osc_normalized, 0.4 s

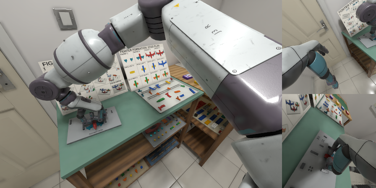R 668 -47 20, -10 13 -99, -25 -96 -10, 1, tips 24 43 134, 27 74 135, 9 56 79. L 540 346 244, 0 0 -100, -100 0 0, 119, tips 22 14 152, 30 -130 154, 6 -130 154. Base. Head -34 36. Camera 250 -49 448, 68 -45 -58, -55 -83 0

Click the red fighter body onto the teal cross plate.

[0.000, 0.001, 0.028, 0.000, 0.000, 0.000, 0.94, -0.009, -0.050, 0.017, -0.002, 0.033, 0.011, 0.000, -0.003, 0.013, 0.000, 0.000, 0.000, 0.000, 0.000, 0.000, -1.00, 0.000, 0.000, 0.000, 0.000, 0.000, 0.000, 0.000, 0.000, 0.000, 0.000, 0.000, 0.000, 0.000, 0.000]
